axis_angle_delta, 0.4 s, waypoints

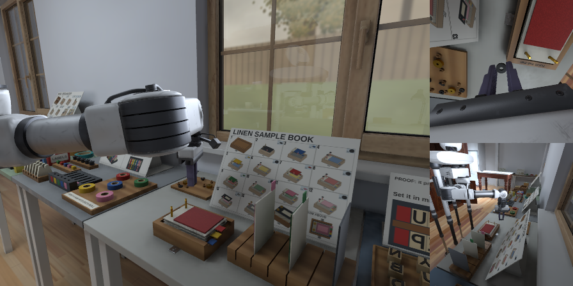R 705 -81 117, 1 0 -100, -88 -48 -1, 19. Base. Camera 222 -593 392, 74 64 -21, 65 -76 -1

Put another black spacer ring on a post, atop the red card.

position: -3.9 -2.8 -0.7; rotation: 0.01 0.01 -1.00 17.2; gripper: 1.5
base: 0.0 0.0 0.0
